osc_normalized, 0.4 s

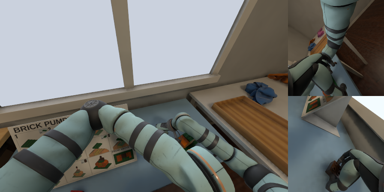R 494 -104 6, 0 0 -100, 48 88 0, 18, tips 13 17 91, 14 58 92, 5 36 61. L 248 -195 178, 0 0 -100, -30 96 0, 36, tips 13 -6 95, 13 -73 96, 5 -36 62. Base. Head -1 28. Camera 194 -3 567, 77 -1 -64, -1 -100 0

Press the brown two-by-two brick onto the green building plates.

[-0.001, -0.003, 0.173, 0.002, 0.001, 0.112, 0.96, 0.014, 0.075, -0.021, 0.014, -0.067, -0.032, 0.000, 0.000, -0.024, 0.000, 0.000, 0.000, 0.000, 0.000, 0.000, 0.10, 0.000, 0.000, 0.000, 0.000, 0.000, 0.000, 0.000, 0.000, 0.000, 0.000, 0.000, 0.000, 0.000, 0.000]
